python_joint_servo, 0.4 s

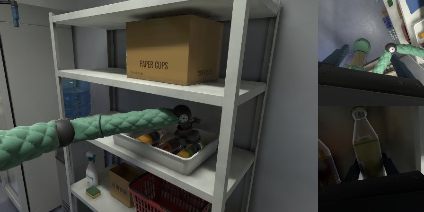R joints 77 7 82 85 110 80 -47, 662 -909 30, 10 -30 -95, -69 -70 15, 53. L joints 143 7 -114 70 -37 97 -125, 731 -122 583, 0 0 -100, 0 -100 0, 110. Torso joints 857. Camera -179 -658 486, 96 -11 -26, -10 -99 2
right.servo_j([1.351, 0.123, 1.432, 1.477, 1.914, 1.400, -0.812])
right.gripper.move(0.053)
left.servo_j([2.488, 0.123, -1.984, 1.219, -0.650, 1.691, -2.185])
left.gripper.move(0.110)
torso.move(0.857)

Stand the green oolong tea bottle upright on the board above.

right.servo_j([1.285, 0.052, 1.316, 1.520, 1.838, 1.292, -0.776])
right.gripper.move(0.043)
left.servo_j([2.491, 0.126, -1.984, 1.224, -0.650, 1.689, -2.183])
